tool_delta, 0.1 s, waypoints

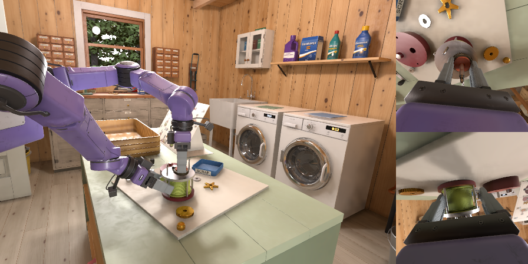R -103 342 681, 70 56 44, -53 0 85, 80. L -43 279 682, 0 100 0, 10 0 -100, 39. Base. Camera 394, 1 23 97, 100 -4 0

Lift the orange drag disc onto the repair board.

R500499499500500500491 L499499435499500500462 B500500500
